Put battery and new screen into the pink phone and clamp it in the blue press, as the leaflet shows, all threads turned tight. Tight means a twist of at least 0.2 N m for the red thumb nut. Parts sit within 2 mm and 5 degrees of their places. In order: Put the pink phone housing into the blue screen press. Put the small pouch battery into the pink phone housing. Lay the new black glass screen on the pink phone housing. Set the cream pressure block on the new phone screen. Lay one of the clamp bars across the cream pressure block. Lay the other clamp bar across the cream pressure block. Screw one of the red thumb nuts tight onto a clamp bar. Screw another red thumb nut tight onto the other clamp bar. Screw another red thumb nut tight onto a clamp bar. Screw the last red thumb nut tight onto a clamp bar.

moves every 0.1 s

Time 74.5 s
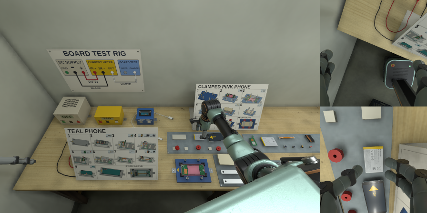C551 R565696363500600500499500600036t500473645i512526647m488526646e581625286 L375634290494598516594500534126t500575645i512426647m488426647e386605206 E480549

R501507500
R501514500
R500517500500501500500
R500515499
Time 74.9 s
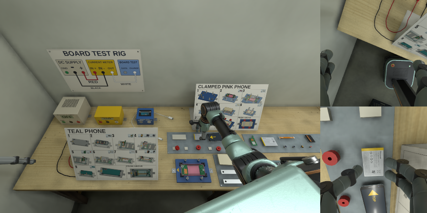C551 R566701364500600500499500600036t500473645i512526647m488526646e579625287 L375634290494598516594500534126t500575645i512426647m488426647e386605206 E480549

R500511499
R501505499
hold
hold
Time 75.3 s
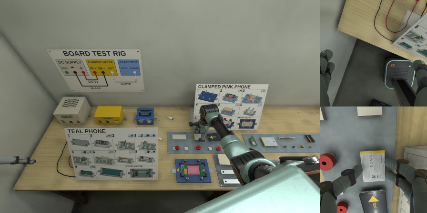C551 R566704363500600500500500600036t500473645i512526647m488526646e578625287 L375634290494598516594500534126t500575645i512426647m488426647e386605206 E480549

Rt500504500i500495500m500496500
Rt500505500m500495500
Rt500505500i500495500
Rt500505500i500500499m500495500
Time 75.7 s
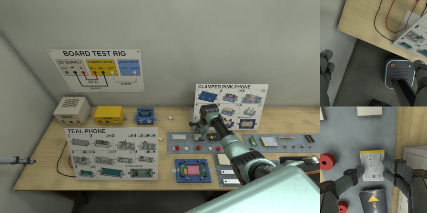C551 R566704364500600500500500600028t500477646i512522647m488522647e578625287 L375634290494598516594500534126t500575645i512426647m488426647e386605206 E480549

R500500499t500505500i500501500m500495500
Rt500505500m500495500
Rt500505500m500495500
Rt500502499i500498499m500498499
Rt500505498i500496499m500496499
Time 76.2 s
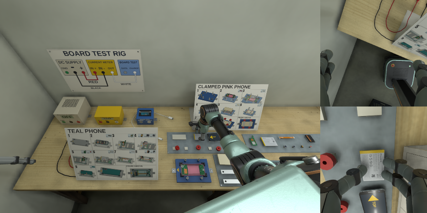C551 R566704364500600500500500600024t500481646i512522646m488520647e578625288 L375634290494598516594500534126t500575645i512426647m488426647e386605207 E480549

Rt500507497i500495499m500494498
Ri500496499
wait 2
R501491499
R500479498
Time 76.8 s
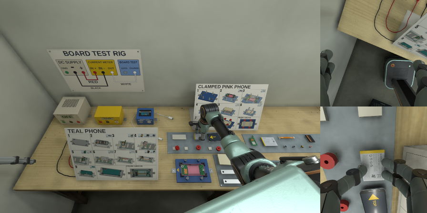C551 R566702364500600500500500600023t500481646i512521646m488521647e578625287 L375634290494598516594500534126t500575645i512426647m488426647e386605206 E480549

R499467493
R496464483499500501500
R492472469
R487485456498500501500
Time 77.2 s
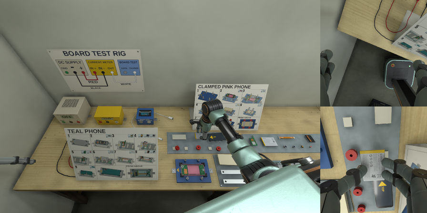C551 R563690355499600500500500600023t500481646i512521646m488521647e585626280 L375634290494598516594500534126t500575645i512426647m488426647e385605206 E480549

R484494448497500501500
R484498447497500502500
R483500446
R484500446498500502500
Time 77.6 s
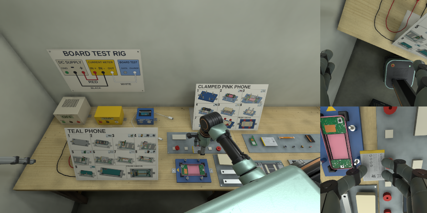C551 R556689333497600497500503600023t500481646i512521646m488521647e588630263 L375634290494598516594500534126t500575645i512426647m488426647e386605206 E480549

R484500448498500502500
R486501453497500502500
R490509464
R494519478498499501500
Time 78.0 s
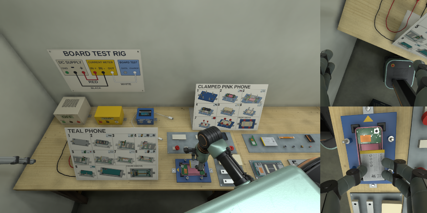C551 R551691316495600495500505600023t500481646i512521646m488521647e587631248 L374634290494598516594500534126t500575645i512426647m488426647e386605207 E480549

R497528490
R499529497499500501500
R501519500
R501508500
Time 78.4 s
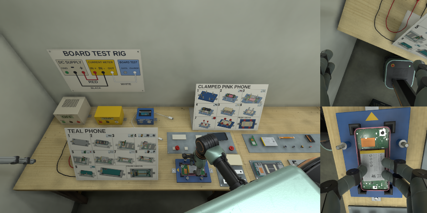C551 R550701314495600493499507600023t500481646i512521646m488521647e583632245 L375634290494598516594500534126t500575645i512426647m488426647e386605207 E480549

hold
R501500499
hold
hold
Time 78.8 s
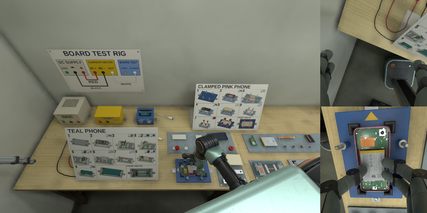C551 R550701315494600493499507600023t500481646i512521646m488521647e583632246 L375634290494598516594500534126t500575645i512426647m488426647e386605207 E480549

R501501499501500499500
R501503499
R501502498
R502501499
